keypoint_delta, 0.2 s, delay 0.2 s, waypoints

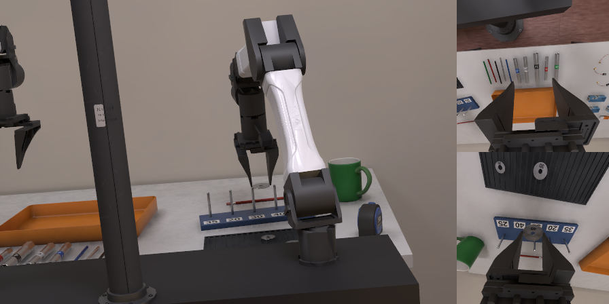R 37 351 1533, 0 99 17, -100 1 -7, 39. L -482 235 1391, -1 100 -1, -100 -1 6, 75. Camera 457, -2 18 98, 100 10 0

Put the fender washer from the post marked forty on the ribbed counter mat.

R466526443494500504503499504 L500500500
